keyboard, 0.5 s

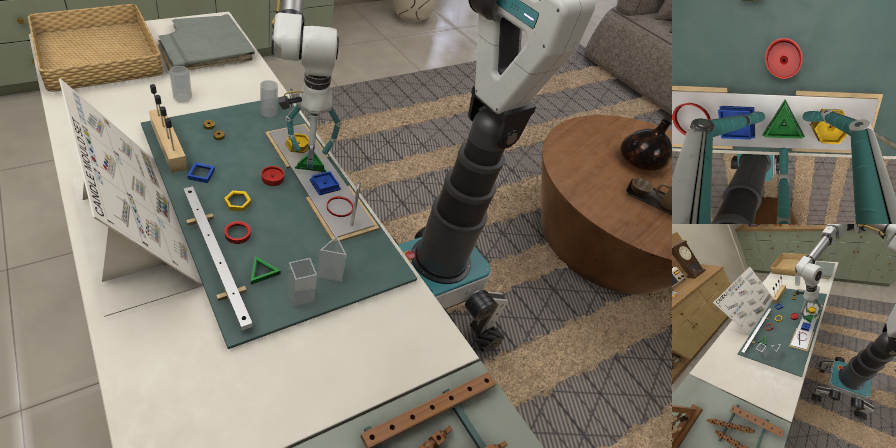R 21 825 1009, 0 100 0, 2 0 100, 67, tips 0 -40 200, 34 20 200, -35 20 199. Base. Camera 1664, 7 73 68, 99 -10 0

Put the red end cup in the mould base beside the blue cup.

> a45 r17 s25 q19 z2
